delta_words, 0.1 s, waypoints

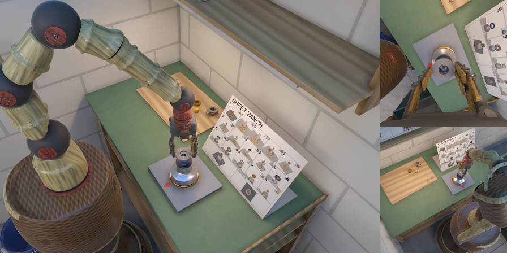R -26 920 749, 0 100 3, 99 0 15, 64. Base. Camera 1104, 0 72 69, 100 0 0

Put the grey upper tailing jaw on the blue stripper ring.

R down 15 ccw 1 close 8 B500500500
